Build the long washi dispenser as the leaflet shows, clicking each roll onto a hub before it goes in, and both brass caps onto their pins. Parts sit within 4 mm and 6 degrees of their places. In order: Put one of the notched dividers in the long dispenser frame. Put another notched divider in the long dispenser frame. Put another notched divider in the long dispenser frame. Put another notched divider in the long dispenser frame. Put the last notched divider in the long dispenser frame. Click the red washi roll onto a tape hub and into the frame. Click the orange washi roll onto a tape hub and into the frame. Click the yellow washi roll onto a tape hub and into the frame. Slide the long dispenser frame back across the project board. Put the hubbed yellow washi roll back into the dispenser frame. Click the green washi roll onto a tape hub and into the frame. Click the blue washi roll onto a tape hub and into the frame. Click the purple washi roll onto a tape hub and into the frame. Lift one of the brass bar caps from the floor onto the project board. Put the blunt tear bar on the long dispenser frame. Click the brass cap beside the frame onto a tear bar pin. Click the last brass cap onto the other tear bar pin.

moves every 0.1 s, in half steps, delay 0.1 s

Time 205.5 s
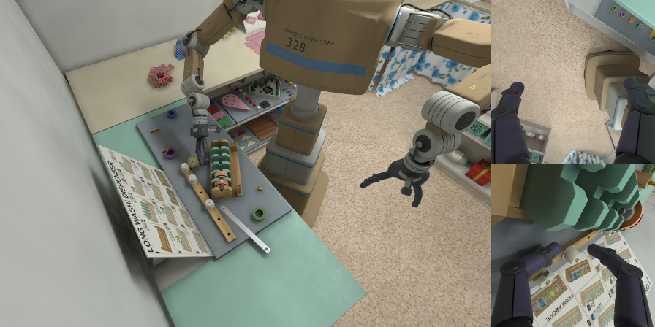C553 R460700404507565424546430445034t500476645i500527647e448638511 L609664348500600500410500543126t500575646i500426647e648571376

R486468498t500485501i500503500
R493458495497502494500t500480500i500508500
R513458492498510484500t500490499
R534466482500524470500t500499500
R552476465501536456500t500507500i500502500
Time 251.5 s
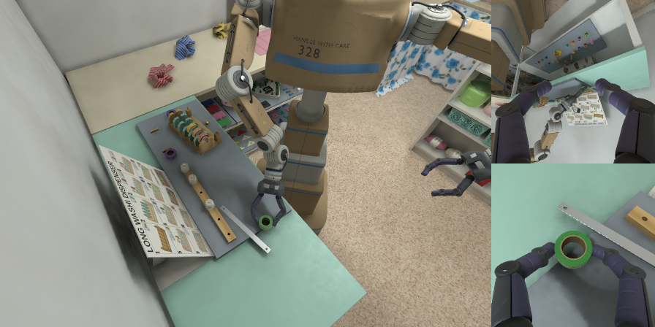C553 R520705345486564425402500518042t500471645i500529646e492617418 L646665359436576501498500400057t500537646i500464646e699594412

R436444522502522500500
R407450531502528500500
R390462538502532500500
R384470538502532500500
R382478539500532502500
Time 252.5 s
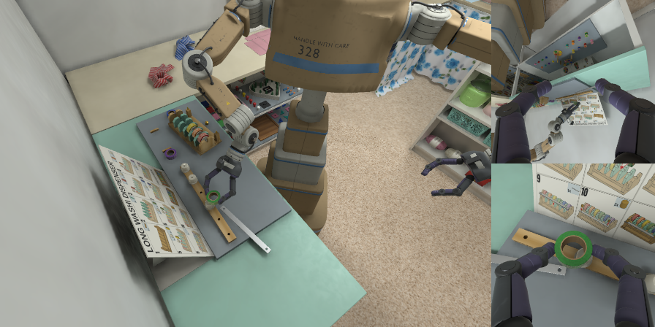C553 R472692362453565441422500562042t500471645i500529646e464613428 L645665359436576501498500400057t500537646i500464646e699594412

R491522505
R498508504500502500500
R498498502
hold
R498498502t500519494i500471490
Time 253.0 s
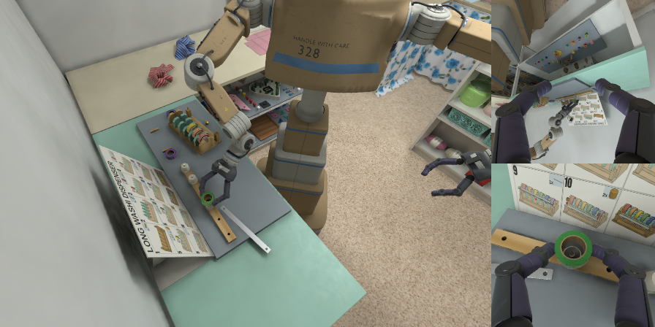C553 R470696362450565442424500565042t500471645i500529646e465615428 L646665359436576501498500400057t500537646i500464646e699594412

R500504504t500526490i500462484
R502512504500500502500t500527490i500461483
R502516502t500528490i500460483
R500516502
R500518504
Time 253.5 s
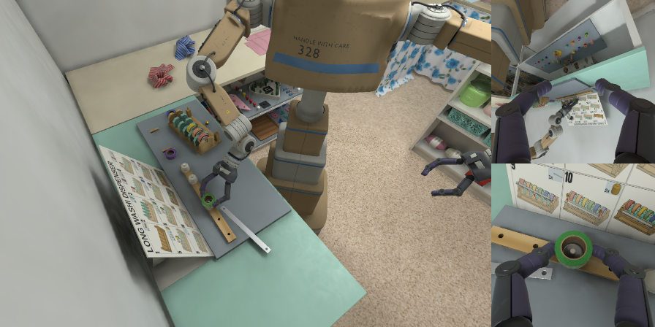C553 R470699362450564442424499565041t500471645i500529646e467616428 L646665359436576501498500400057t500537646i500464646e699594412

R498520504
R498522502
R500520502
R500518502
R498516504
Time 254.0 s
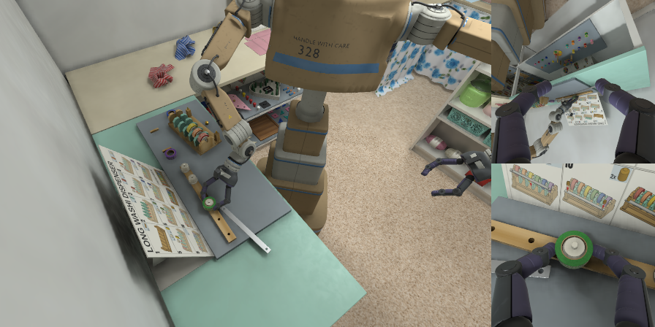C553 R470705362449564442424499565041t500472645i500530646e469619427 L646665359436576501498500400057t500537646i500464646e699594412

R498518504
R498518504
R498516504502500498500
R498514504
R498508504
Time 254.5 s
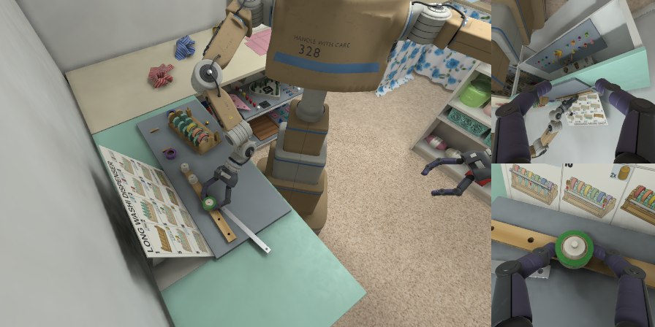C553 R470705362449563442424500565041t500472645i500530646e470619427 L646665359436576501498500400057t500537646i500464646e699594412

R498500504
R498490504
R498480504
R498470502
R500466504
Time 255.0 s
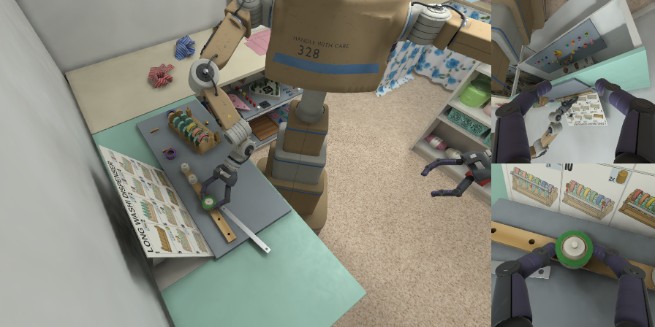C553 R470703362450564442424499565041t500472645i500530646e468618427 L645665359436577501498500400057t500537646i500464646e699594412

R500466504
R498472502
R498484502
hold
R498496502
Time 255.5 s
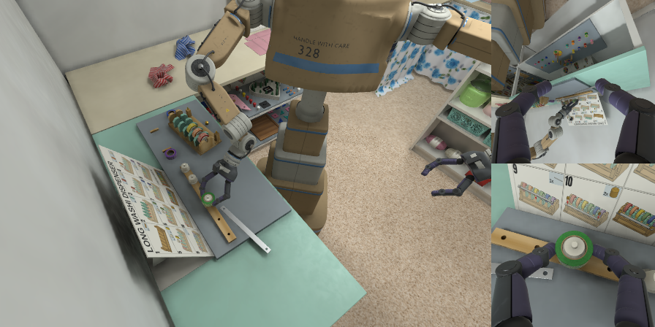C553 R470697362450564442424499565041t500472645i500530646e466616428 L645665359436576501498500400057t500537646i500464646e699594412

hold
R498494502t500525491i500462484
R499478506498502496500t500523493i500465487
R499460510497504488500t500521494i500468489
R495450525492508469500t500519494i500470490
R495448539488514451500t500519494i500471490
R494458549489520441500t500518495i500472491
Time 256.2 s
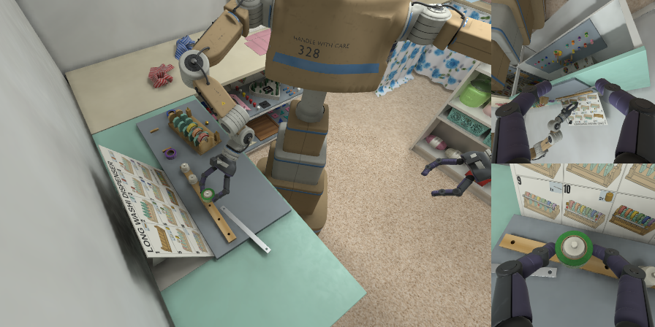C553 R470690364455568442427509567042t500472645i500530646e459612432 L646665359436576501498500400057t500537646i500464646e699594412

R494470549493520440500i500473492
R496484537496516450500t500517495i500474492
R497494523498512466500
R497498510498506482500
R501498506499502492500
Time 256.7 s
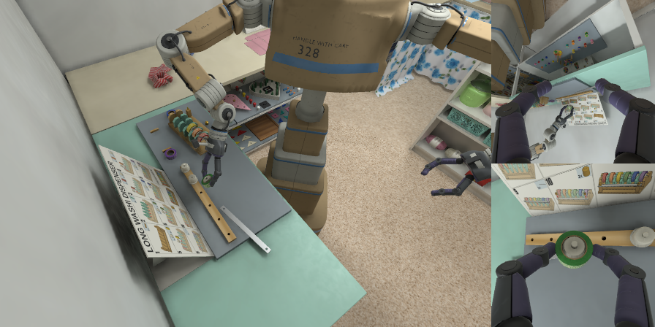C553 R470684374479578442450543575042t500471645i500530646e443607448 L645665359436576501498500400057t500537646i500464646e699594412

R500498504
Rt500516495i500475492
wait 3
R500500502
hold
hold
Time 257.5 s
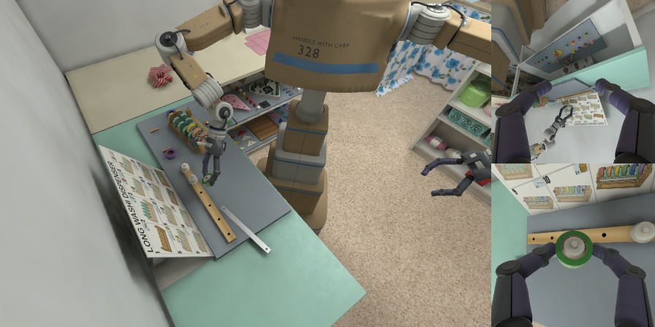C553 R470685375481579442452545576042t500471645i500530646e443607450 L645665359436577501498500400057t500537646i500464646e699594412

hold
B498497496
B492488483
B483477466
B476468453
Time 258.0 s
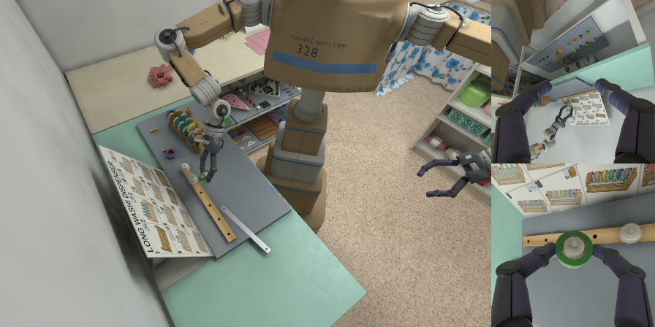C553 R465685381479579442455544577042t500471645i500530646e440607455 L639665359435576503495500400057t500537646i500464646e696594411

B471463444
B470462442
B474466449
B481474461
B489485478
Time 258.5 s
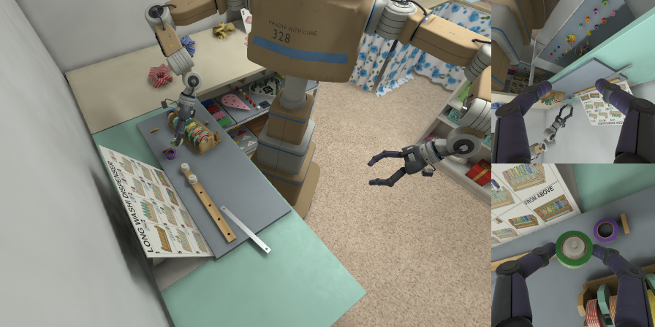C553 R431685425468579447471545585042t500471645i500530646e423607504 L598664369438577516475499403057t500537646i500464646e663594407

hold
hold
hold
hold
hold
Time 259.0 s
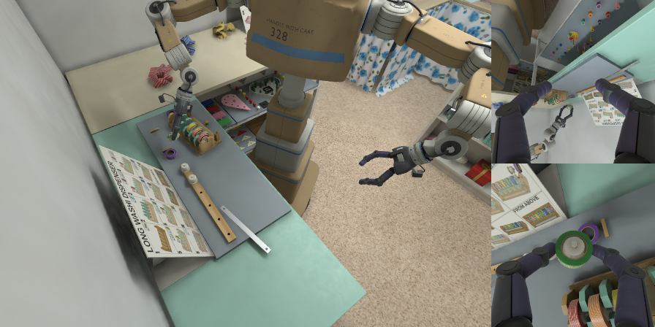C553 R430685428467579448472544585042t500471645i500530646e422607507 L596665369438577517473500404057t500537646i500464646e661594407

hold
hold
R500496502500500498500
R501486506497504490500
R502478514496508480500
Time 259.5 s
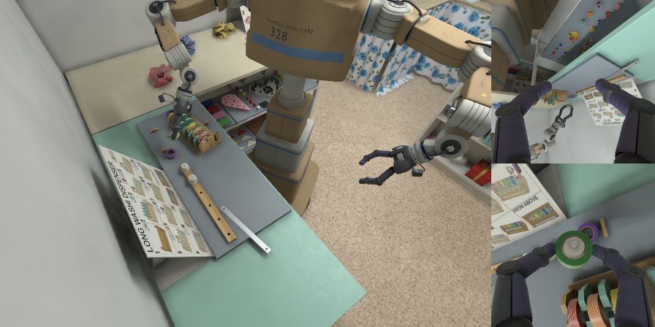C553 R430684428468579448473545585042t500471645i500530646e422607508 L596665369438577517474500404057t500537646i500464646e661594407

R503478526494516465500
R504482536492522451500
R506488548493526438500
R507494554496528434500
R507498556500530432500
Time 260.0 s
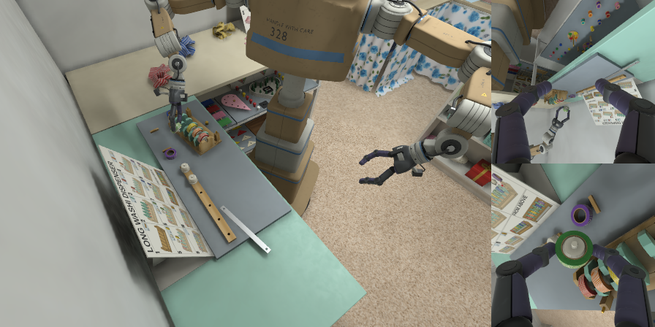C553 R432681436491584447509554584042t500471645i500530646e419604521 L596665369438576517474500404057t500537646i500464646e661594407

R509502557504532431500
R509504557510530432500
R509508555514530432500
R508514547517528438500
R505518542519524443500
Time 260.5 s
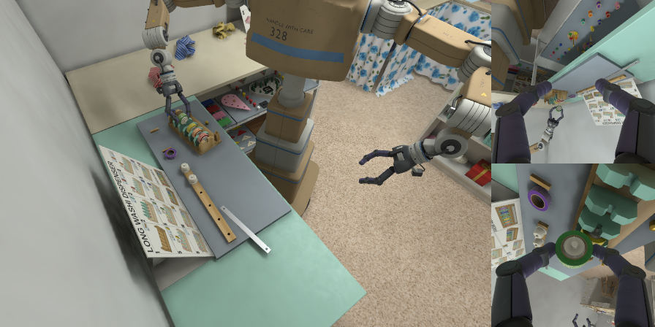C553 R436682450528582449559527576042t500471645i500530646e419601536 L596665369438577517474500404057t500537646i500464646e661594407

R504520530517516458500
R504520518511510473500
R503512510506506485500
hold
hold
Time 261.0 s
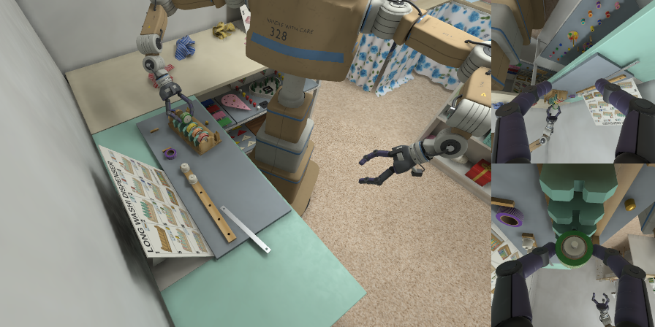C553 R437687456545576454572500570042t500471645i500530646e419604535 L596665369438577517474500404057t500537646i500464646e661594407

hold
R500500502
R500502504500502500500
R500504504
R500504504
R500508502
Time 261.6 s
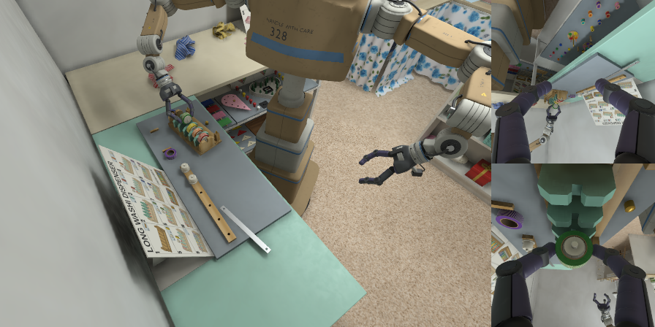C553 R437688456545576453572500569042t500471645i500530646e419604535 L596665369438577517474500404057t500537646i500464646e661594407

R500510502
R500512502
R500514502
R502514502
R502516502
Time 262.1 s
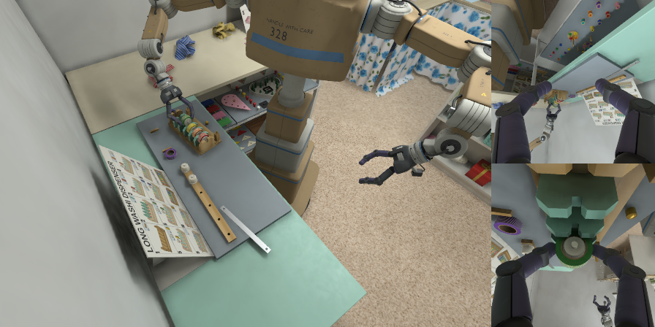C553 R436692456545576453572500569042t500471645i500530646e420605534 L596665369438577517474500404057t500537646i500464646e661594407

R502516502
R502516502
R502516502
R500512502
R500506502
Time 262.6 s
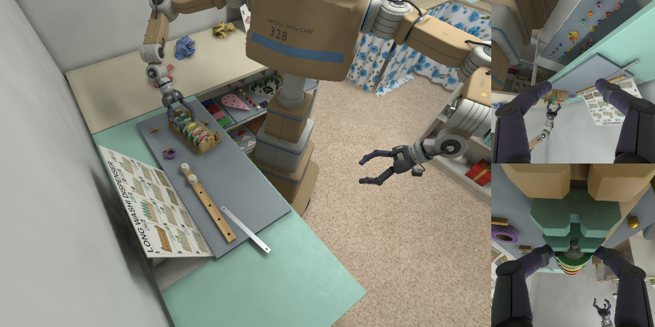C553 R437697456545576453572500569042t500471645i500530646e420608532 L596665369438577517474500404057t500537646i500464646e661594407

hold
R500500502
hold
Rt500512497i500481495
Rt500504499i500493499
Rt500499500i500501500
Rt500497500i500503500
Rt500495500i500504500
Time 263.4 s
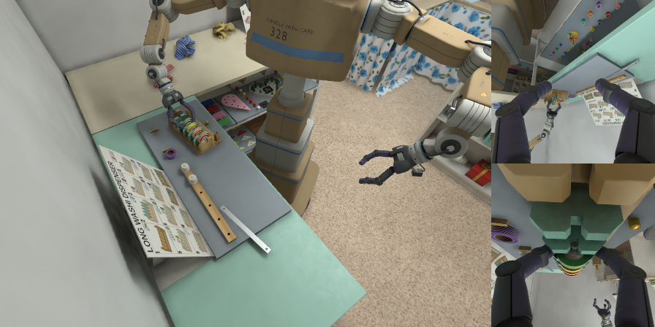C553 R437697456545576453572500569044t500471645i500531646e420608532 L596665369438577517474500404057t500537646i500464646e661594407

Rt500493500i500505500
Ri500503500
hold
hold
hold
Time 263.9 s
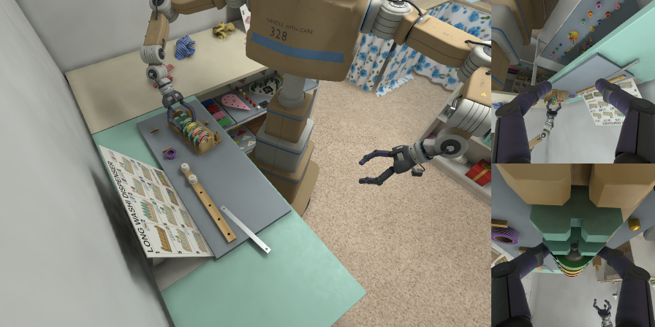C553 R437697456545576453572500569056t500463645i500536646e420609532 L596665369438577517474500404057t500537646i500464646e661594407

hold
hold
hold
R500496502
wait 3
R502480502
R502462504t500498500i500502500
R500450504502506498500
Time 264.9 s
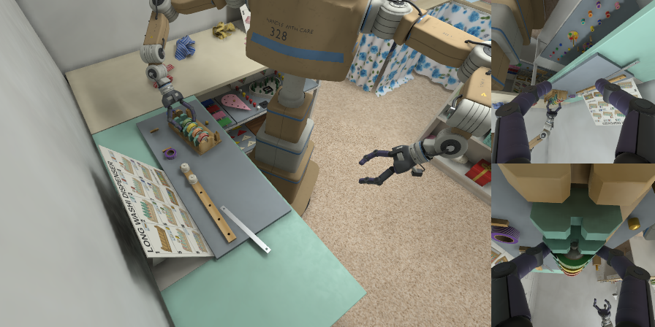C553 R437696456545576453572500569057t500463645i500536646e420608533 L596665369438577517474500404057t500537646i500464646e661594407

R499448506507514491500i500502500
R495452509512530482500
R492460513519544474500
R486468520522554467500
R485476522524556465500
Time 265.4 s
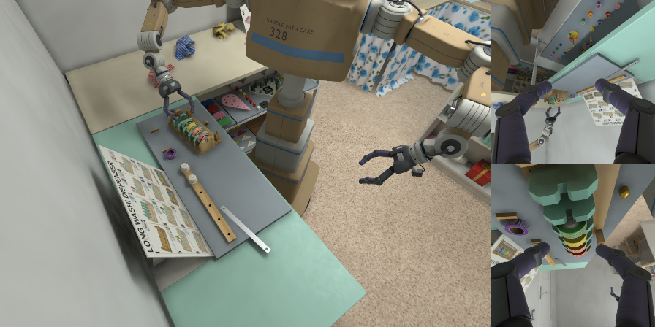C553 R435684458543575451584485552060t500461645i500538646e420602539 L596665369438577517474500404057t500537646i500464646e661594407

R485482522524556463500
R485484524523558461500
R483486524523558461500
R483486526521558461500
R481488526521556459500
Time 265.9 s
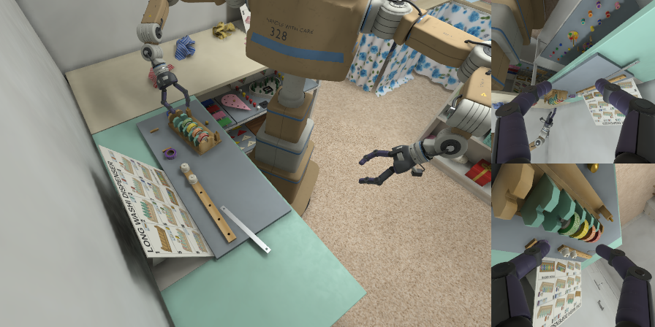C553 R431680463541572444586450498060t500461645i500538646e421598547 L596665369438577517474500404057t500537646i500464646e661594407

R481490526521554459500
R481492526521556459500
R481492526521556457500
R483492526519554455500
R481494526519554455500
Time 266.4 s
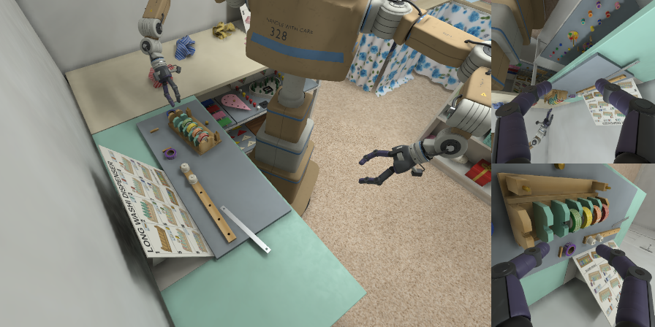C553 R426678470537569438548429449060t500461645i500538646e423593554 L596665369438577517474500404057t500537646i500464646e661594407

R479496527519552455500
R481496526519552453500
R481498526519552453500
R483500526518552451500e506502513 Le496500498
R483504526516552452500
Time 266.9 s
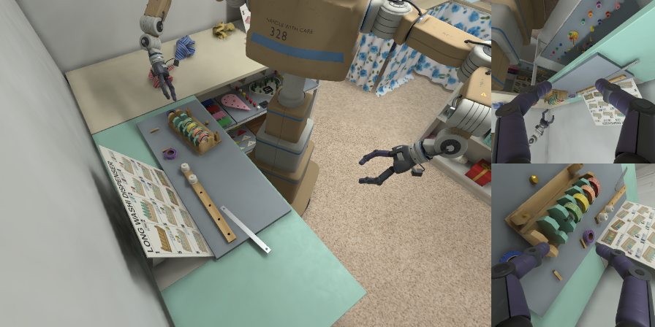C553 R420677476534565432487432428060t500461645i500538646e425590557 L596665369438577517474500404057t500537646i500464646e661594407

R483504524516552452500
R483510526516550450500
R485516522514548448500
R485526522514548448500
R486536520514548450500
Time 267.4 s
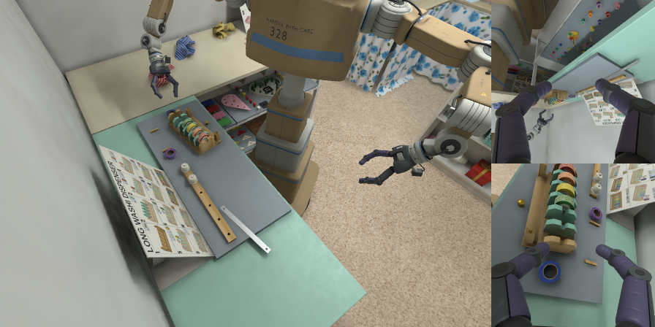C553 R415680482530561427430462440060t500461645i500538646e426592559 L596665369438577517474500404057t500537646i500464646e661594407

R490552515513542456500
R492566513510534463500
R497562508505522477500
R500548504501510490500
R502526502500504496500
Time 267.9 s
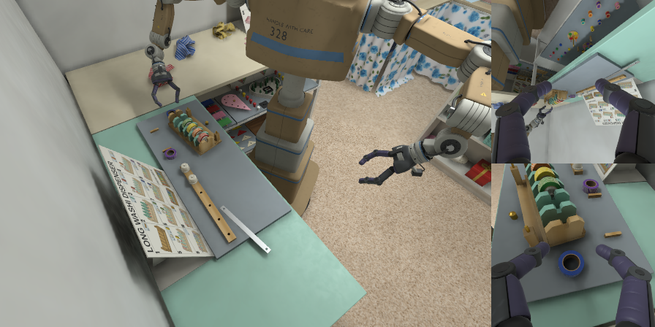C553 R412694486527558423406498465061t500461645i500538646e423602551 L596665369438577517474500404057t500537646i500464646e661594407

hold
R502498502
hold
R502500502
R502506500
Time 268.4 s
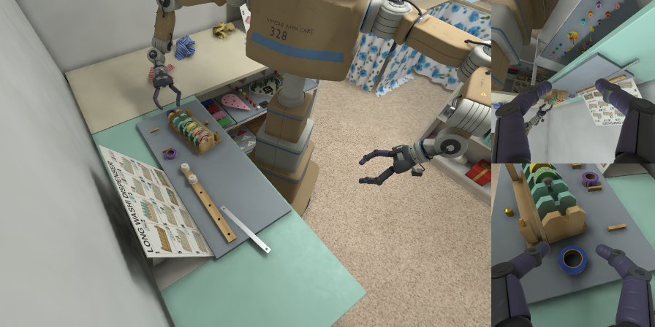C553 R412697486527557422406500467061t500461645i500538646e423607548 L596665369438577517474500404057t500537646i500464646e661594407

R502516500
R502524500
R502530500
R500532502500500502500e509540495
R500532502t500505500i500495500e512536499
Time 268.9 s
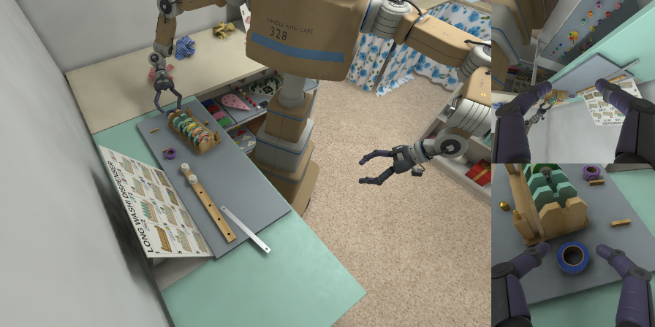C553 R412703486527557423406500467061t500461645i500538646e424613546 L596665369438577517474500404057t500537646i500464646e661594407

R502524502
R502516502i500495500
hold
Rt500507499i500490498
Rt500502500i500496500
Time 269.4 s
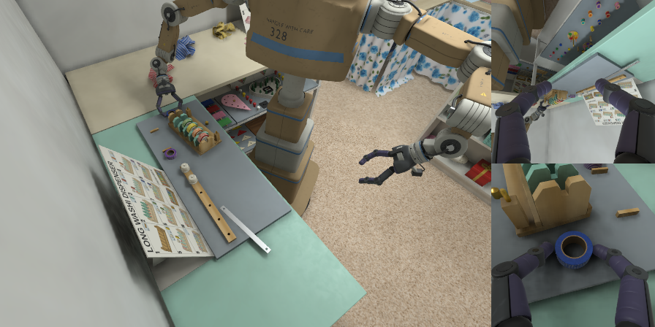C553 R412709486527557423406499467050t500466645i500533646e426619545 L596665369438577517474500404057t500537646i500464646e661594407

Rt500507499i500489498
Rt500512498i500482496
Rt500516496i500477493
hold
Rt500518496i500477493
hold
Ri500476493
R500496500
R500480500
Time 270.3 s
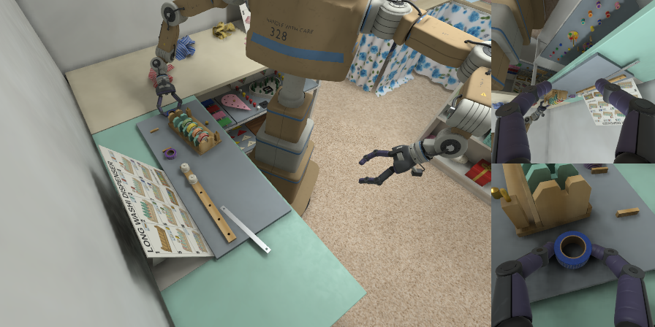C553 R412709486527557423406499467042t500470646i500529646e426619545 L596665369438577517474500404057t500537646i500464646e661594407

R502462500
R502438498
R503422494
R513408474
R524402449
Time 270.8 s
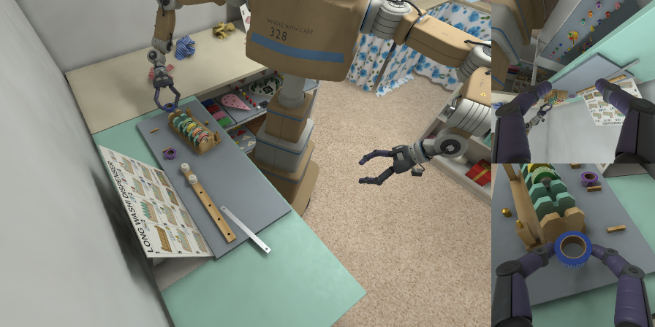C553 R413693483526557422405499468042t500471646i500529646e423602552 L596665369438577517474500404057t500537646i500464646e661594407

R537422421
R546452400
R549478385
R548492383
R548502383
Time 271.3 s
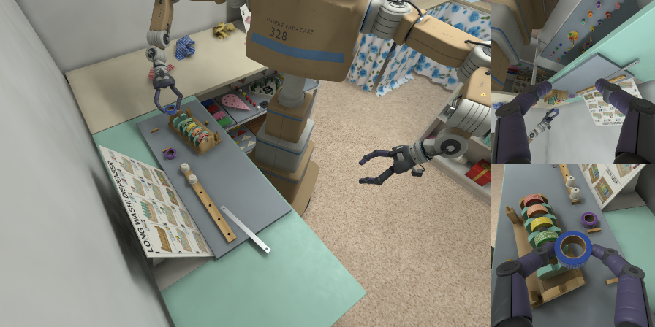C553 R423682460527557423406499467042t500471646i500529646e423598551 L596665369438577517474500404057t500537646i500464646e661594407

R550508383
R549512385
R549514387
R547516388
R549520385
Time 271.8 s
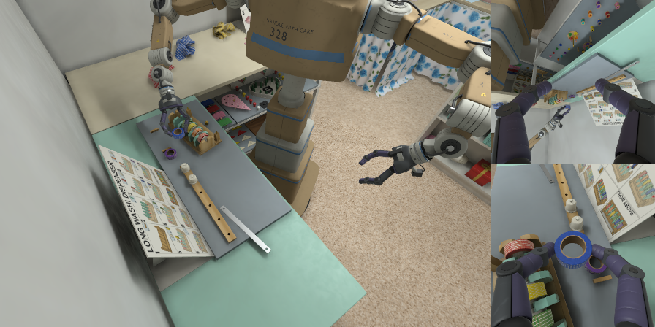C553 R435685428527557423406500466042t500471646i500529646e420610531 L596665369438577517474500404057t500537646i500464646e661594407

R547522390498502502500
R549524387
R544524396
R541526406
R528524434
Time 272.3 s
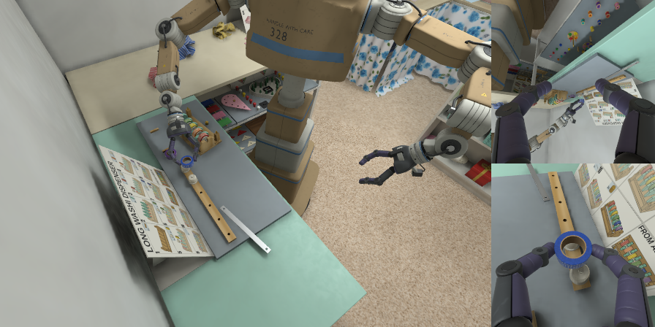C553 R448693396527557422406499466042t500471646i500529646e431624500 L596665369438577517474500404057t500537646i500464646e661594407

R519520455
R508512481
hold
hold
hold
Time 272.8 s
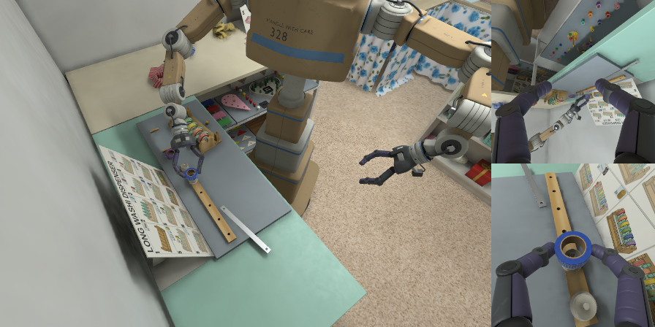C553 R450696390526557422406499467042t500471646i500529646e436627493 L596665369438577517474500404057t500537646i500464646e662594407

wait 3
R497498504
hold
hold
R500496502
hold
R500500502t500522492i500467487
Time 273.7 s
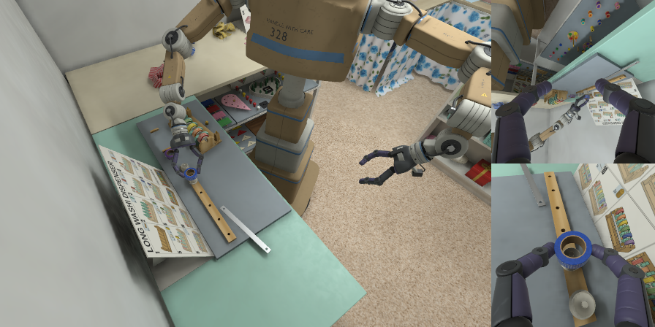C553 R450697390526557422406498467042t500471646i500529646e436627493 L596665369438577517474500404057t500537646i500464646e661594407

R500506504t500523491i500466486
R503510506t500524491i500464485
R502512504
R500516504t500525491i500463484
R500518502
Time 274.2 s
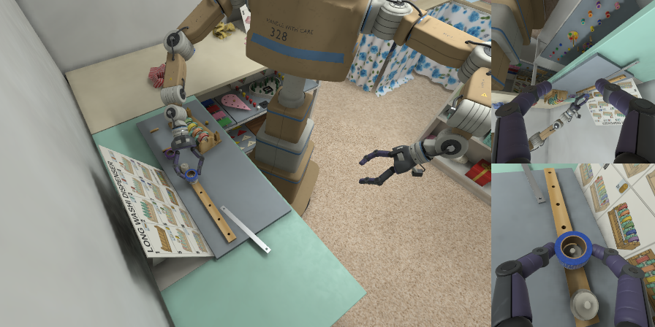C553 R450700390526557422406498467041t500471645i500529646e437629493 L596665369438577517474500404057t500537646i500464646e662594407

R498520502
R500522504
R500522504
R500516502
R498514504
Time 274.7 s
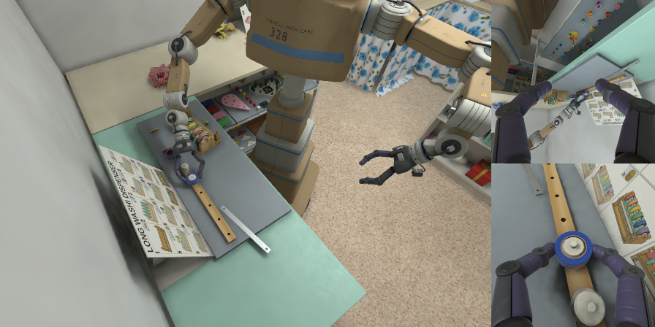C553 R450705390527556422406498467041t500471645i500529646e441631491 L596665369438577517474500404057t500537646i500464646e661594407

R498516504
hold
hold
R498510504t500527490i500462484
R501502506
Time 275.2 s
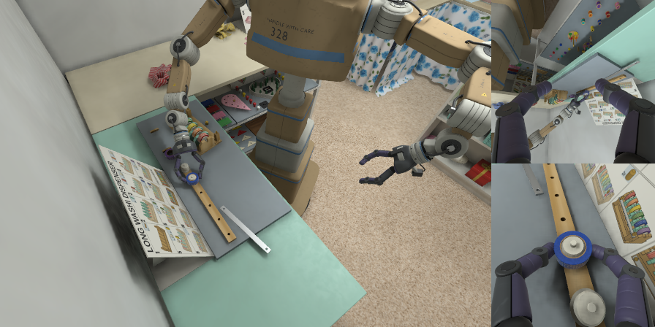C553 R450705390527556421406498467041t500471645i500528646e442632490 L596665369438576517474500404057t500537646i500464646e661594407

R501494506
R500484504
R500472504
R500464504
R498464504
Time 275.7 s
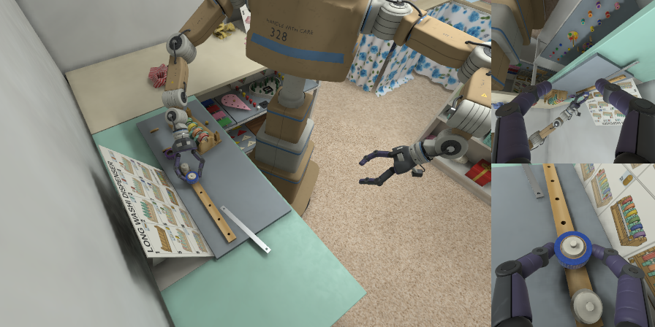C553 R450702390526557422406498467041t500471645i500528646e439630492 L596665369438577517474500404057t500537646i500464646e661594407

R500470504
R498478504e492484497
R500488502
hold
hold
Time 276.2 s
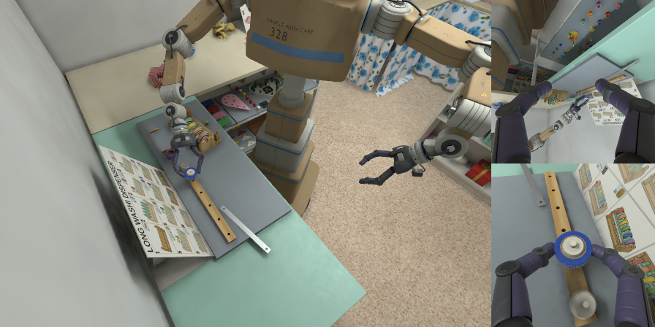C553 R450697390526557422406498467041t500471645i500528646e436626493 L596665369438576517474500404057t500537646i500464646e661594407

R500496504
hold
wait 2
R499484506499494506500t500524492i500465486
R497470510496488515500t500522493i500468488
R492464521493476527500t500520494i500470489
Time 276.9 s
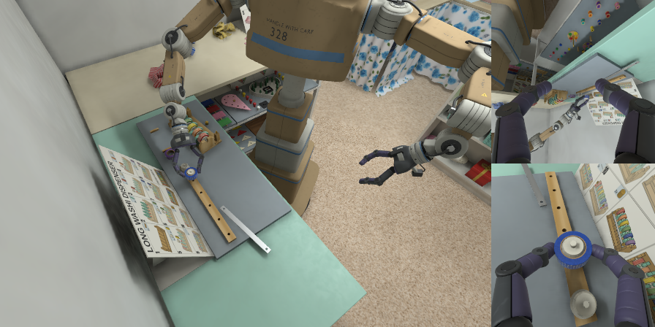C553 R450696390526557422406497466041t500471645i500528646e435626494 L596665369438577517474500404057t500537646i500464646e661594407

R492466531492466537500t500519494i500471490
R489470540489460546500i500472491
R485474546488454550500t500518495i500473491
R484478550488450550500
R484480552488452548500i500473491
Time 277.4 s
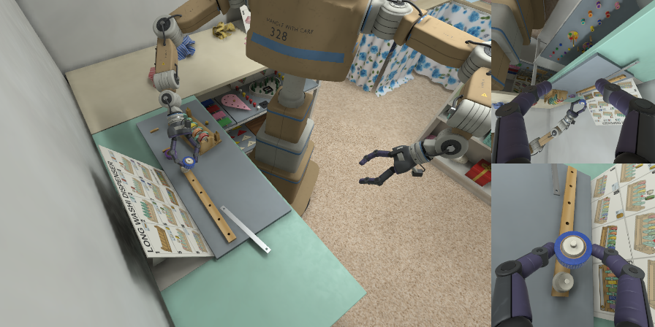C553 R448688398529561426428463441041t500471645i500529646e427616500 L596665369438576517474500404057t500537646i500464646e661594407

R485482556486450550500i500474491
R485484556486450548500e481460524
R483486558486448548500t500517495
R483486558485448546500
R483486558485448544500
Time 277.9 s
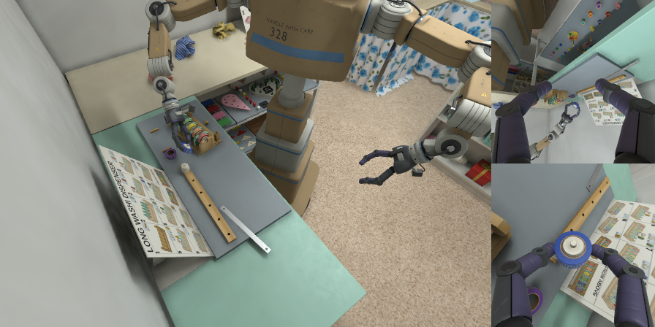C553 R444684413532567432484433427041t500471646i500528646e421606509 L596665369438576517474500404057t500537646i500464646e661594407

R483486558485446544500
R483488560485446544500
R483488560485446542500
R483490558485446540500
R483490558483444542500
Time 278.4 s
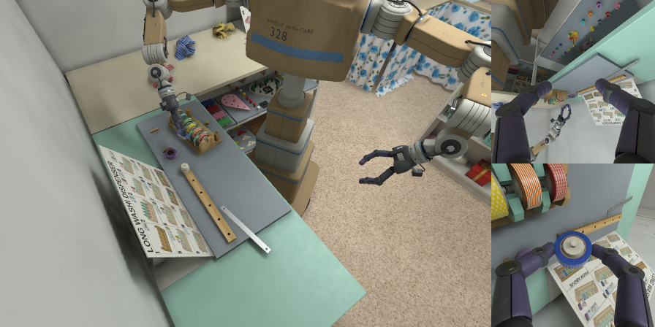C553 R439682429535571439545430444041t500471646i500528646e418599519 L596665369438576517474500404057t500537646i500464646e661594407

R485490558483442540500
R485492558483442538500
R483492558483442538500
R485494556482442536500
R484496554482440536500
